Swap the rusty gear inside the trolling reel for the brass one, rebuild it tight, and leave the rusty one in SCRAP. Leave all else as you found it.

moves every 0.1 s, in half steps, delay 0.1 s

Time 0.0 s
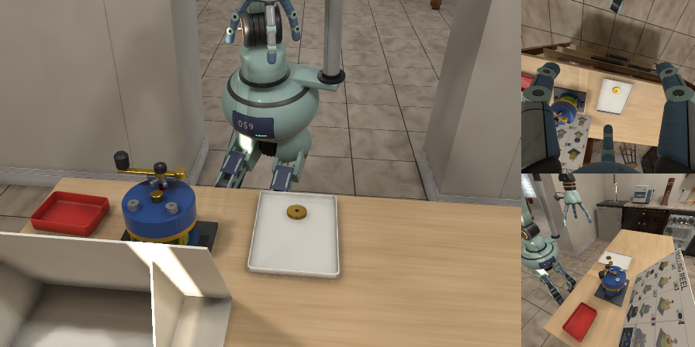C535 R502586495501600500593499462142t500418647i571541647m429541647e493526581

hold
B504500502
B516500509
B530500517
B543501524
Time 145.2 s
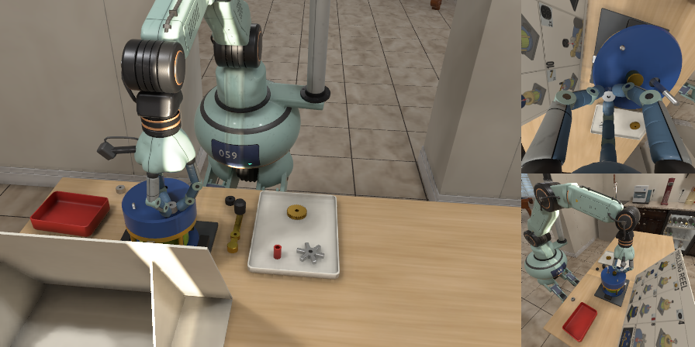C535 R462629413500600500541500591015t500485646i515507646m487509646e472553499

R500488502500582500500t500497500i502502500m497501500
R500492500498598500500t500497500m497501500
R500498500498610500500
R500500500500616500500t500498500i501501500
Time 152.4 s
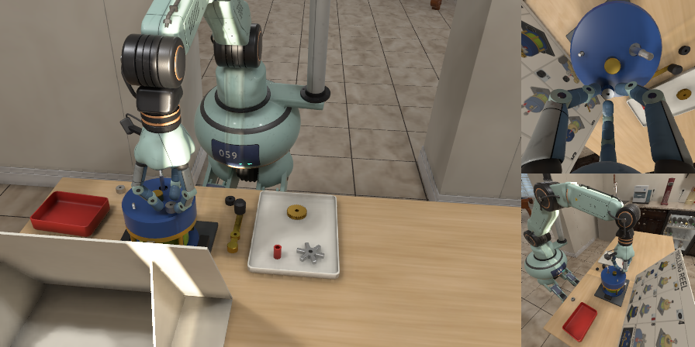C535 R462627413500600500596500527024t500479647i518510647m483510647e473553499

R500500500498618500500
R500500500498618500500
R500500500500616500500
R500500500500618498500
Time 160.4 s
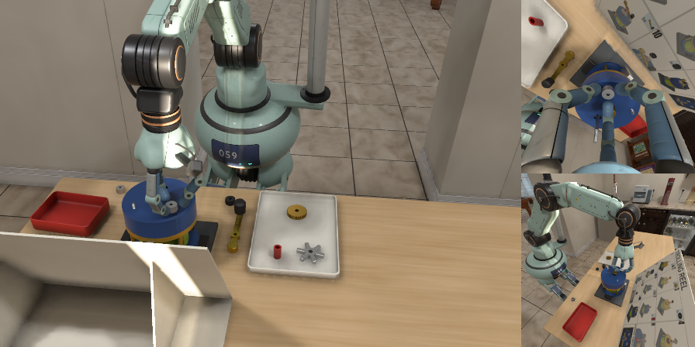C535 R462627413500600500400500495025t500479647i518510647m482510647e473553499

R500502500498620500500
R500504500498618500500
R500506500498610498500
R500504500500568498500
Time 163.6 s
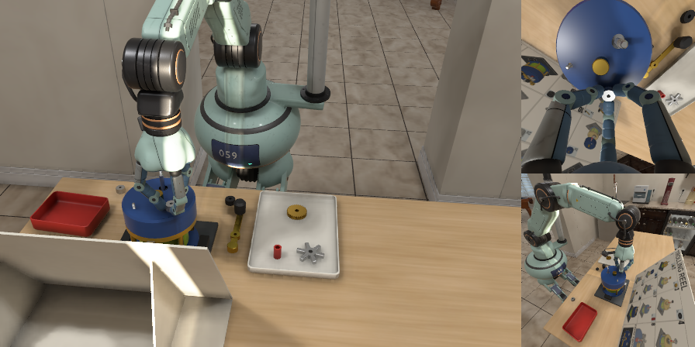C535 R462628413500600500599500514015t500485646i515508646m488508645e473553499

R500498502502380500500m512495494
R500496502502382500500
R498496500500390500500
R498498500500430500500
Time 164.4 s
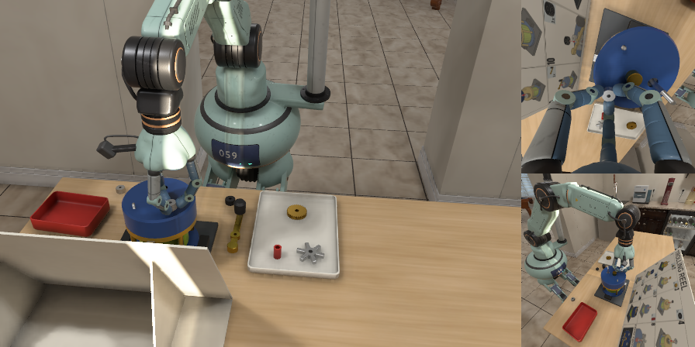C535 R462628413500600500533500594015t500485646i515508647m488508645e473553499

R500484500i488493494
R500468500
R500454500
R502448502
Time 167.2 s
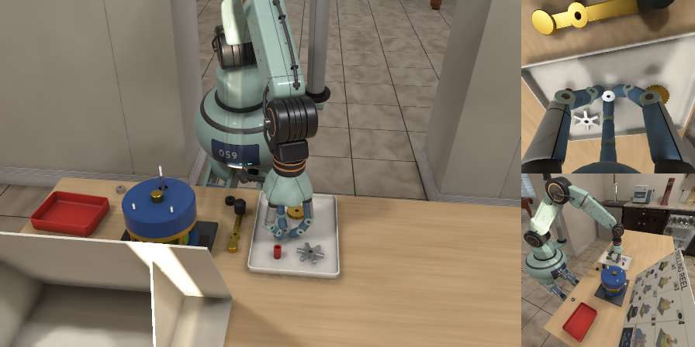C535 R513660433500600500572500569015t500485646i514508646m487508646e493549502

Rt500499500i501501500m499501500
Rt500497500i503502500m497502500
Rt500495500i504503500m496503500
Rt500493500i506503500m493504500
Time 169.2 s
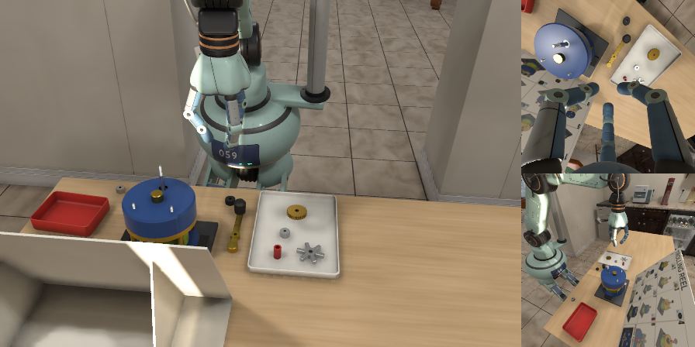C535 R481602427500600500599500488032t500476646i521512647m479512647e481538514

R377494473500564500500
R401514480500552502500
R429530485500538502500
R465550492500520502500
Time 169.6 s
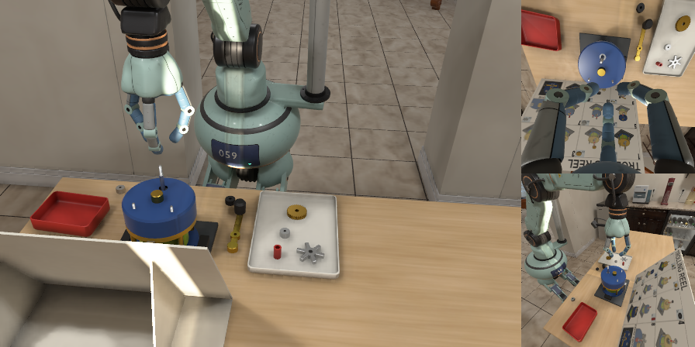C535 R457602422501600500584500447032t500476646i521512647m479512647e472544508

R489564496
R500572500
R500574502498500500500
R500568502
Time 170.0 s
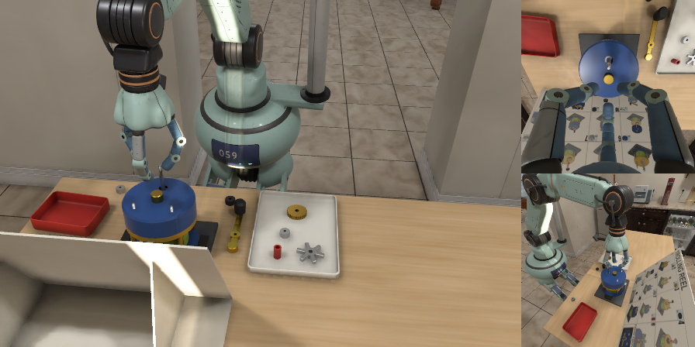C535 R454616421500600501581500442032t500476646i521512647m479512647e470546506

R500560500
R502544500
R500528500
R500512500
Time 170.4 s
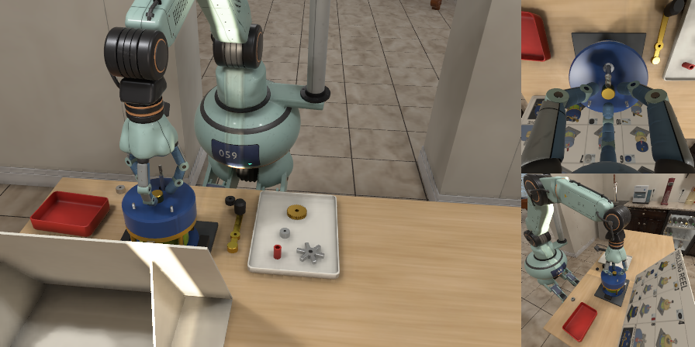C535 R454628421500600500581500442032t500476646i521512647m479512647e470547505

hold
hold
Rt500504500i496498500m504497500
hold
Rt500504500i496497500m505497500
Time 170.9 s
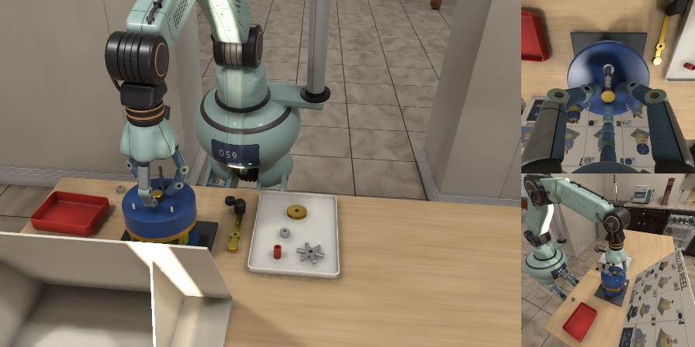C535 R454629421500600500581500442028t500478646i519511647m481511647e470548505

Rt500504500i496497500m505497500
Rt500504500i496497500m505497500
Rt500504500i495498500m505497500
Rt500503498i495497497m505497497
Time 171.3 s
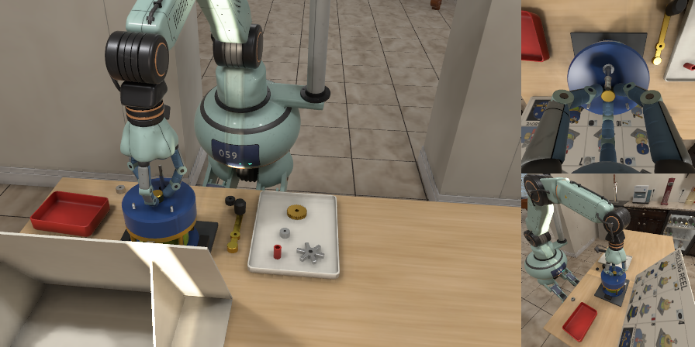C535 R454629421500600500581500442020t500482647i516509647m485508647e470548505

Rt500511494i485491491m515491490
Rt500518490i476486484m524486483
Rt500520489i474486482m526486482
R500490500
R500472500
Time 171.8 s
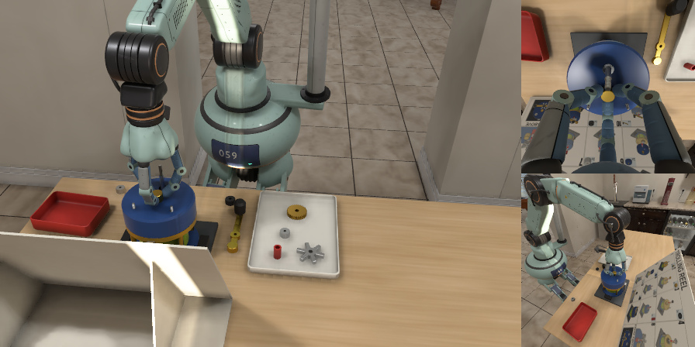C535 R454629421500600500581500442016t500483646i514508646m487507646e470548505

R500456500
R500448500
R500446500
R500446500
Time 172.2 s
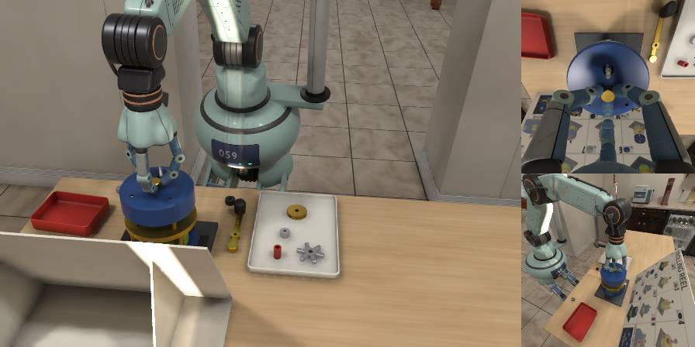C535 R454622421500600500581500442016t500484646i514508646m487507646e470546506

R500446500
R500448500
R500446500
R500444500
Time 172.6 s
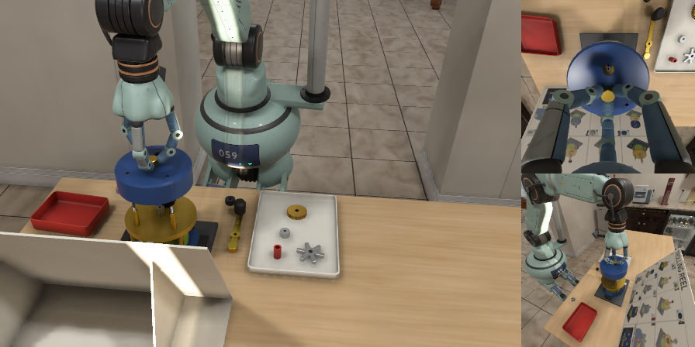C535 R454609421500600500581500442016t500484645i514508646m487507646e470546507

R515448503500496500500
R538458504500492500500
R571472506500486500500
R605486509500480500500
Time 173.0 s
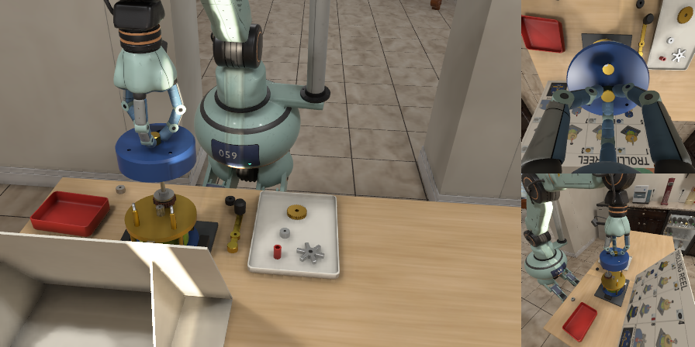C535 R458598421500600500583500444016t500484645i514508646m487507646e472545507

R624498513502478500500
R628504512502478500500
R627506510500478500500
R630510511500478498500
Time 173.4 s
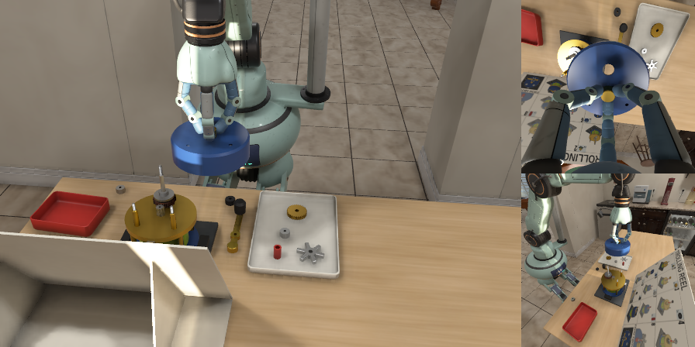C535 R483597424499600500591501458016t500484645i514508646m487507646e481542510

R628516514500478498500
R628520512500478498500
R625526510500478498500i475485483
R623532511502478500500
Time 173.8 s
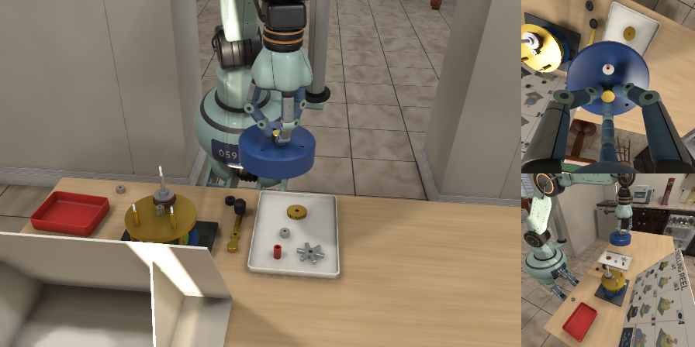C535 R511600426500600500596500474016t500484645i514508646m487507646e491542511

R622540511502478500500
R615550511500478498500
R609560510500478498500
R601574510500478498500
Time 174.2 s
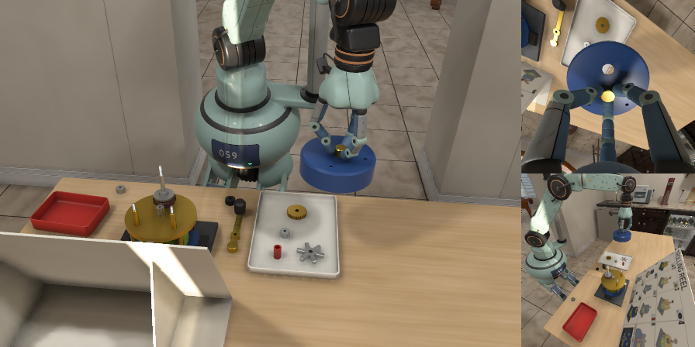C535 R535608428499600500599501488016t500484646i514508646m487507646e502547507

R586588507500476498500
R567596507500478498500
R546604506500480500500
R528608504500484500500
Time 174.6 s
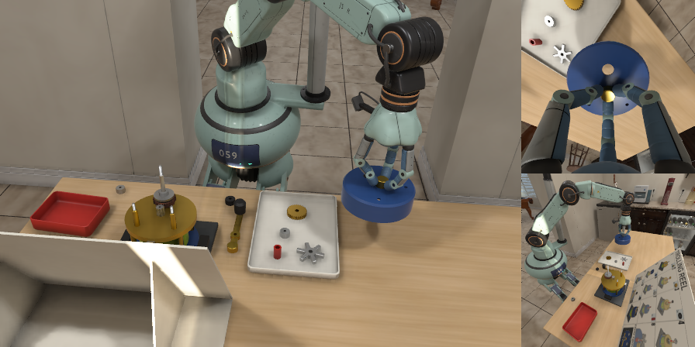C535 R558628430500600500600500508016t500484646i514508646m487507646e512554503

R515594501500488498500
R504562499
R498536500
R498524502
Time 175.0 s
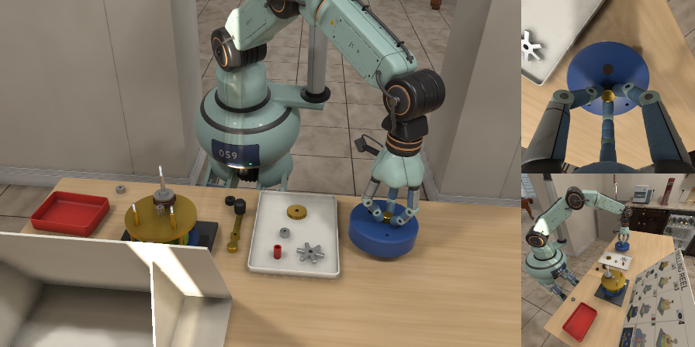C535 R562648430500600500599500517016t500484646i514508646m487507646e516560500

R500512500
R500502500
hold
hold
R500502500t500515493i480488488m519489488
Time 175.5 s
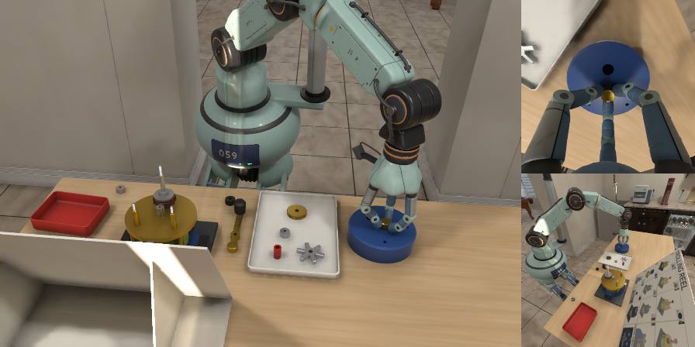C535 R562651431500600500599500516016t500483646i515508646m487507646e516561499

Rt500505498i493496497m507496497
Rt500499500i501500500m499500500
Rt500497500i503502500m497502500
R500502500t500495500i504502500m496502500
hold
Rt500499500
Ri502501500
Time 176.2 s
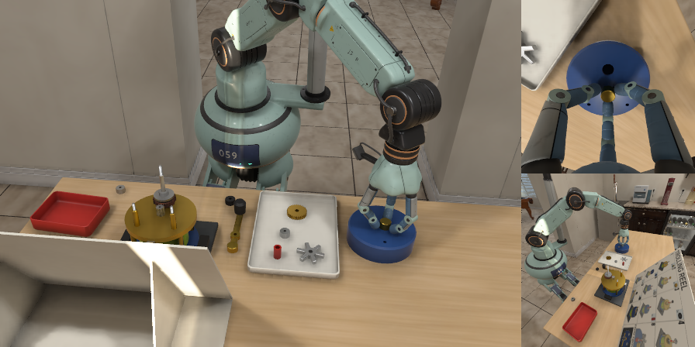C535 R562651431500600500599500516025t500478646i518509646m483509646e516561499

R500498500
R500484500
R500470500t500499500i501501500m498502500
R500466500
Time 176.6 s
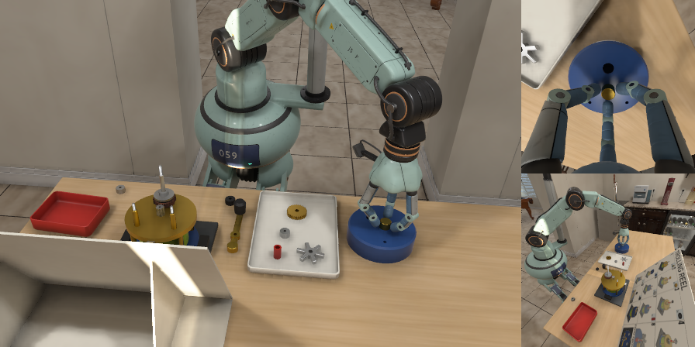C535 R561649431500600500599500516026t500479646i520510646m482510647e516561500

R500470500t500498500m498502500
R500482500t500499501
Rt500499501i500501500
hold
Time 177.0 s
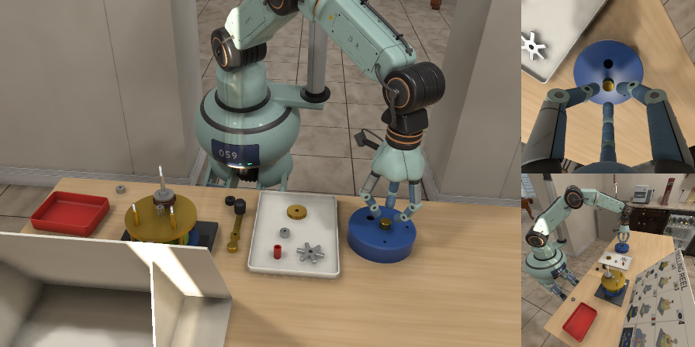C535 R561644431500600500599500516030t500477646i520511646m480512647e515559501

hold
Rt500499500i501500500m499500500
Rt500491503i508504503m492504503
Rt500473505i524514505m476514505
Rt500459503i540523503m460523503
Rt500454497i542524497m458524497
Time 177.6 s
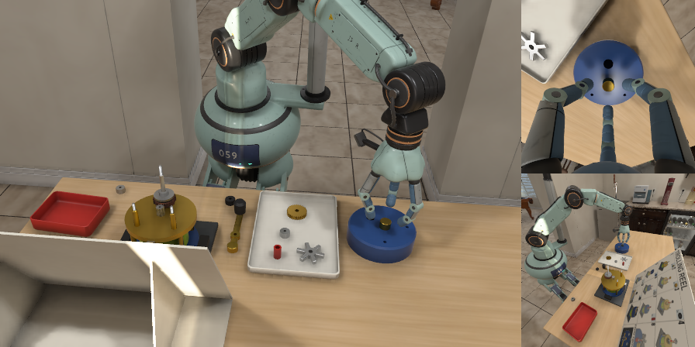C535 R561644431500600500599500516063t500459651i534520651m466520651e515559501

Rt500467495i530517495m470517495
Rm485509495
Rt500493498
hold
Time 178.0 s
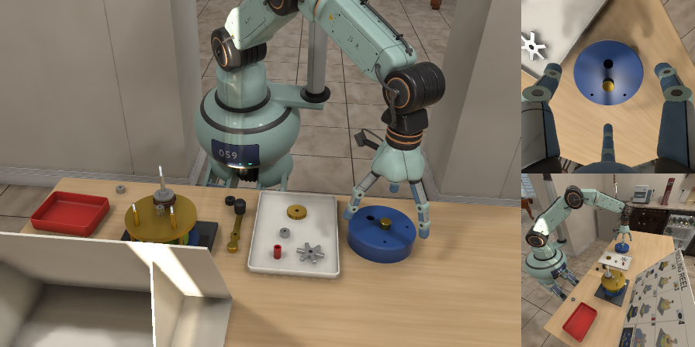C535 R561644431500600500599500516142t500420647i570540647m430540647e515559501

hold
R498474498500508500500t500506500i495497499m505497500
R491446498500518500500t500513500i490494500m510494500
R475420499500530500500t500512500m510494500
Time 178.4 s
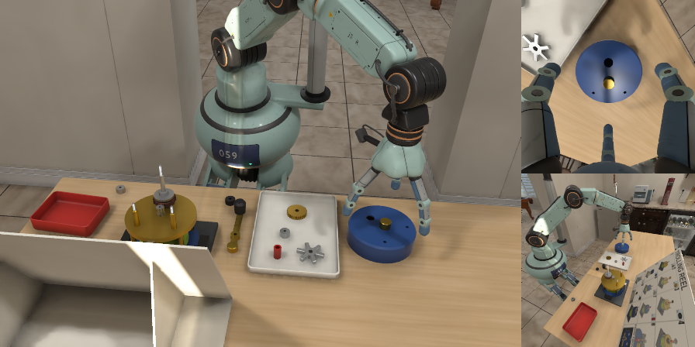C535 R561640430500600500599500512140t500422647i567539647m432539647e515558501

R457406500500538500500t500509499i491495499m509495499
R432408499500542500500t500506500i491495500m509495500
R411416498500548500500t500505500i491495500m510494500
R395430499500550500500t500505500i490494500m511494500
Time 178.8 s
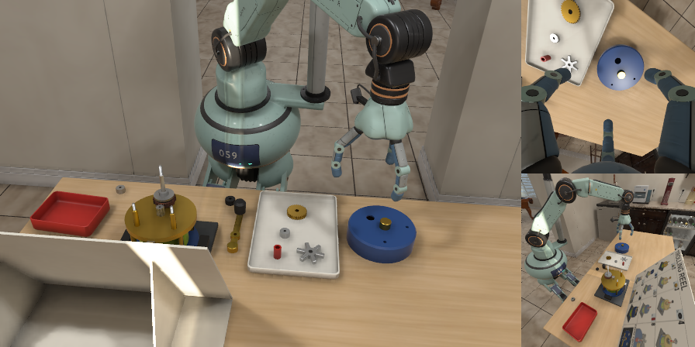C535 R549621430500600500598500482113t500434647i556532647m445532647e508550505

R387444499500552502500t500506500i490495500m510494500
R379454499500554502500t500507500i490495500m510494500
R374464498502556500500t500508500i490494500m510494498
R374472498502556500500t500509500i490494496m510494495
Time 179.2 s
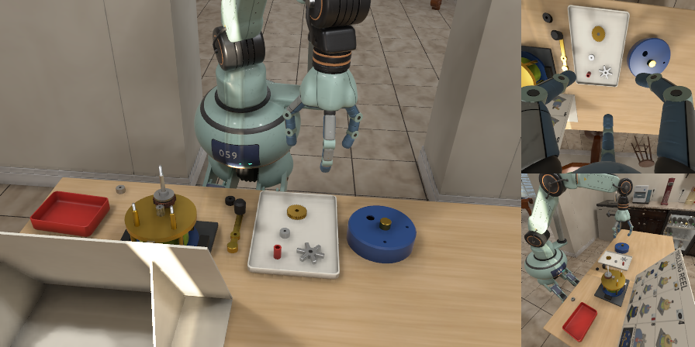C535 R524609430500600500584499445090t500442647i544526647m457525647e496542512

R372478498500556502500t500509500i490494492m510494491
R372484498500556502500t500509500i489494487m510494488
R372486498500556502500t500511495i495497494m504498494
R372490498500556502500t500512491i496498494m504498494
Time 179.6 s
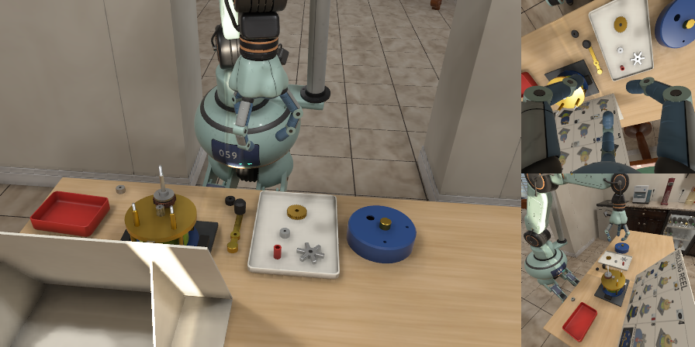C535 R496604430501600500552500415061t500453647i530518637m471517636e485537516

R374494498500558502500t500512489i498499497m502499498
R372498498500558502500t500510493i497498498m503498498
R379502499498554502500t500508500i492495496m508495496
R402514500498546502500t500499500i500500499m500500499
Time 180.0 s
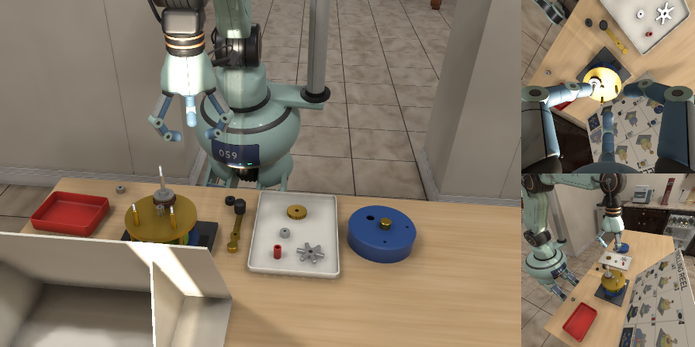C535 R468603430501600500511500401047t500468636i527516633m473515633e477537516

R430530500500534502500t500500497i500500499m499500500
R465554500500518502500t500498497i504502501m496502502
R492574500t500500497
R500582500
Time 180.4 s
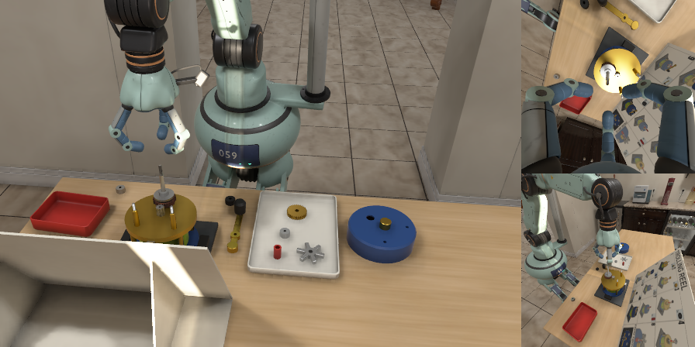C535 R455612430500600500490500401046t500468634i526515632m474515632e472539514

R500586500m499501500
R500582500
R502576500
R502554500
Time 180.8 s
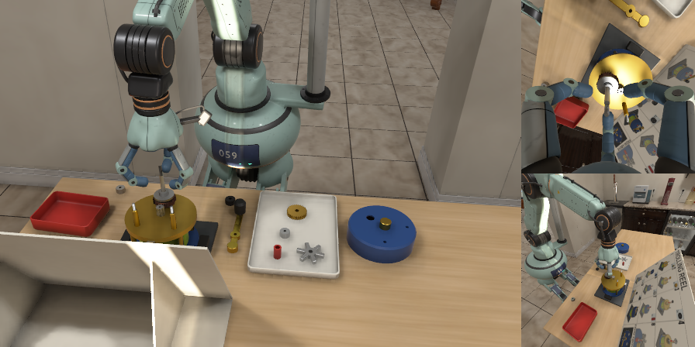C535 R455631430500600500490500401047t500468633i527516633m473516633e471542511

R500534500
R500516502
hold
hold
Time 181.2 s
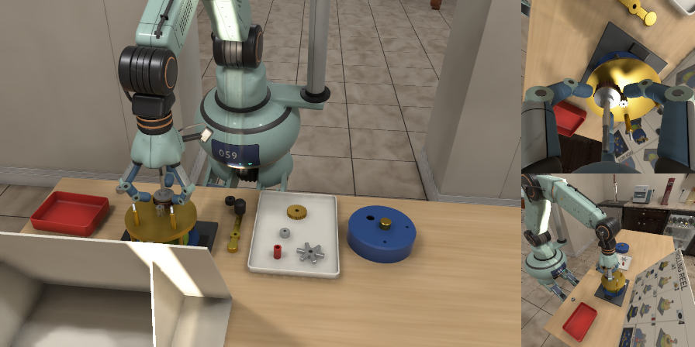C535 R455637430500600500490500401048t500468633i527516633m472516633e471543509

Rt500504500i496498500m504498500
hold
Ri495498500m504498500
Rt500507500i496498500m504497500
Ri496497500m504497500
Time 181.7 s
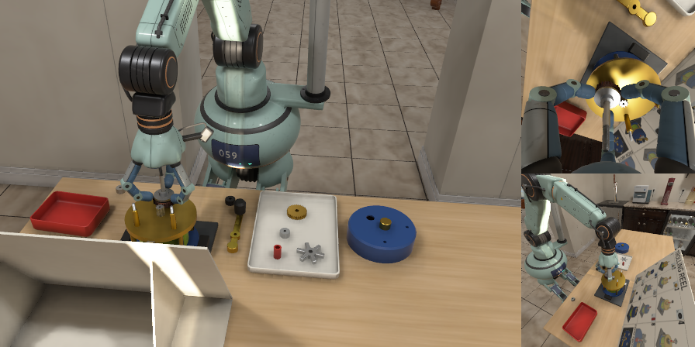C535 R455637430500600500490500401040t500472633i524514633m476514633e471543509

Ri496497500m504497500
Rt500498500i496497500m505498500
Rt500498499i495498500m501500500
Rt500500499i499500499m502500499
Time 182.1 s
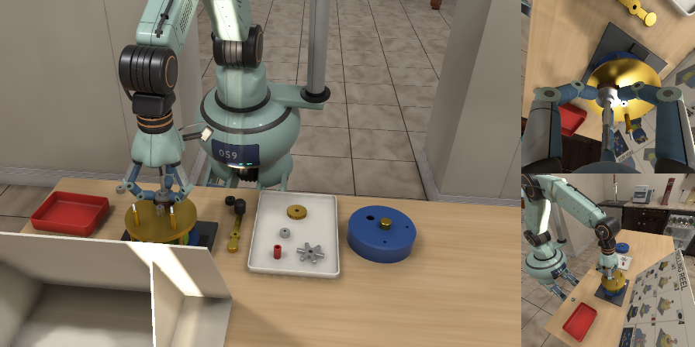C535 R455637430500600500490500401031t500476633i520511633m479511633e471543509

Rt500503498i496499497m504498497
Rt500504499i495498497m506497497
hold
Rt500504498m506497497
hold
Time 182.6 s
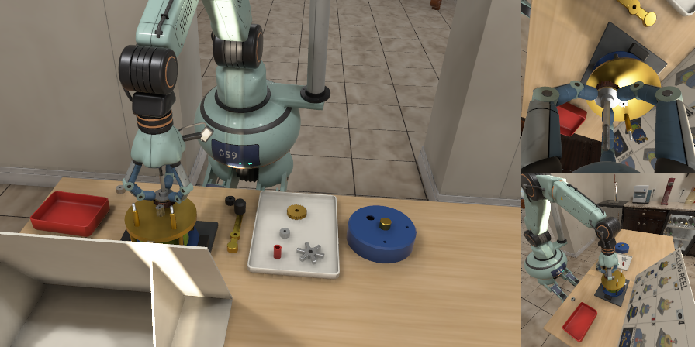C535 R455637430500600500490500401031t500475632i520510633m480511633e471543509

Ri494498497
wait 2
R500482500
R500462500
R500452500
R500448500
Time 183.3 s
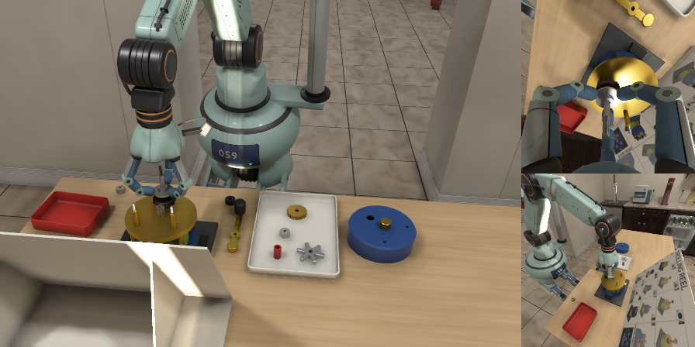C535 R455633430500600500490500401031t500476632i519511633m479511633e471542510

R500446498i494497496m507496496
R500444498i494497497m506497497
R500442500m507497496
R501444504t500505498i493497496m508496496
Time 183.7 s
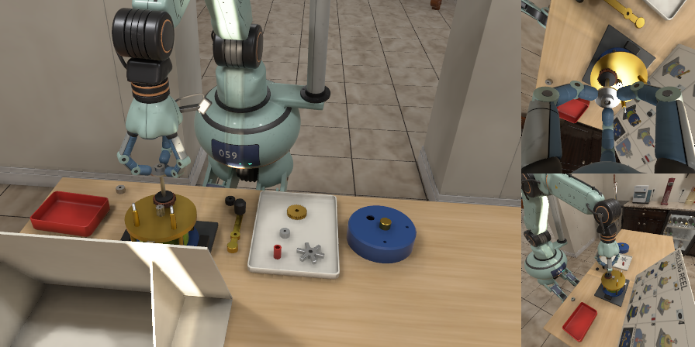C535 R455621430500600500490500400031t500476632i519511633m479511633e471540513

R506454527i492496495m508496495
R512466555
R520488586
R522514606t500505497
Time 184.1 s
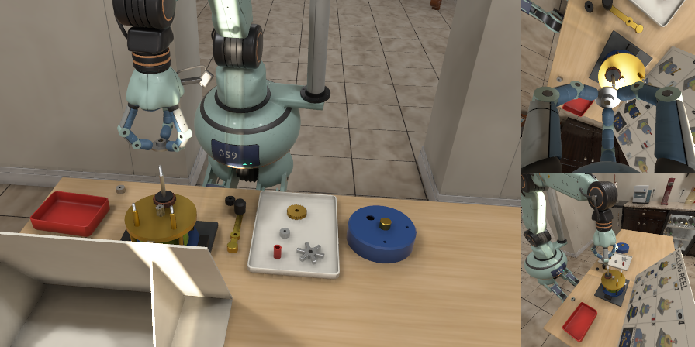C535 R457611436500600500490500400031t500476633i520511633m480511633e473535520

R522550604
R520582586502498498500
R516608562
R510624545
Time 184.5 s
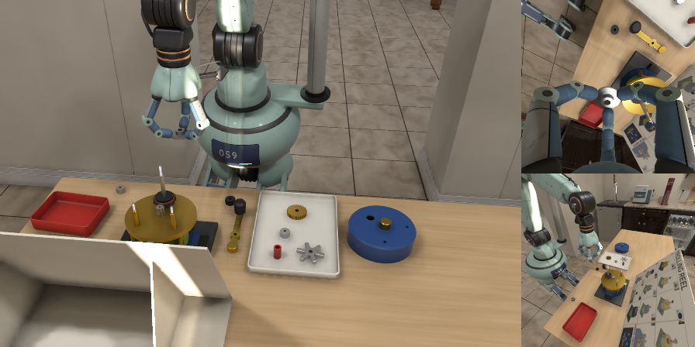C535 R461618455500600499490499400031t500476633i520511633m480511633e476527536

R507630529
R504628518
R502616510
R501596504
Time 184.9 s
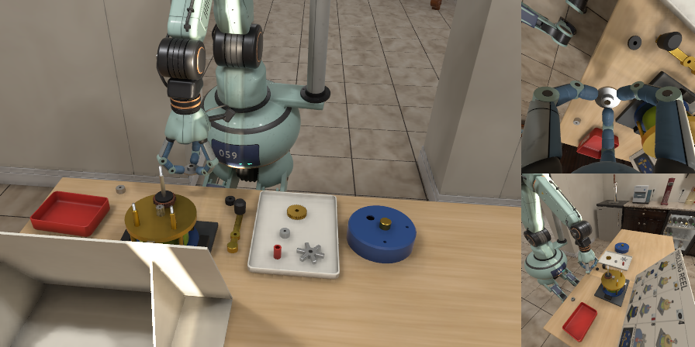C535 R463649464500600500491500400031t500476633i520511633m480511633e475530529

R500562502
R500534502
R500516502i493497496m507496496
Rt500503498i494498497m506497497
